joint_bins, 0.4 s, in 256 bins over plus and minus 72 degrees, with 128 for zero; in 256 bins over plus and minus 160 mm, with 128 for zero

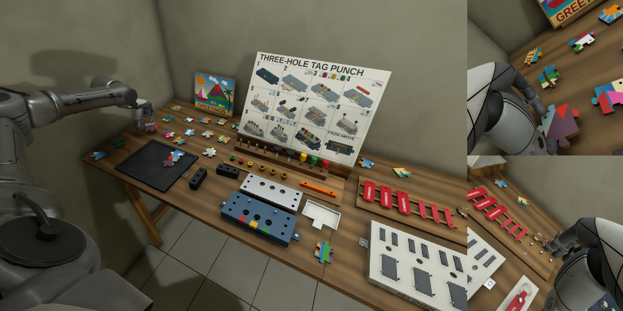R joints 49 116 -53 118 -79 42 -165, 479 -427 1049, 0 0 -100, 99 14 0, 104, tips 9 -10 133, 25 112 135, 7 113 135, -11 113 131. L joints 43 85 -58 71 93 -37 6, 632 727 877, 0 0 -100, -99 -16 0, 21, tips 15 -24 122, 18 -74 124, 7 -48 69, -11 -46 61. Torso joints 678. Base. Head 28 42. Camera 128 40 1384, 66 35 -67, 47 -88 0

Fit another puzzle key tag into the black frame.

128 128 128 128 128 128 128 255 128 128 128 128 128 128 128 128 128 128 128 128 115 146 127 165 118 143 154 14 128 128 128 128 128 128 128 128 128 128 128 128 128 128 128 128 128 128
